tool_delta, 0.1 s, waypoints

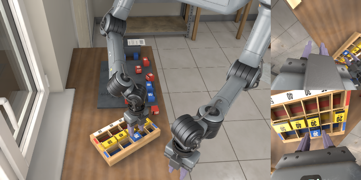R 14 858 705, 0 100 0, 80 0 61, 42. L 149 742 439, 0 100 0, -78 0 63, 30. Base. Camera 946, 1 66 75, 100 -1 0

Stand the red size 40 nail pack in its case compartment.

R602596485500500471517 L500501499 B500500499
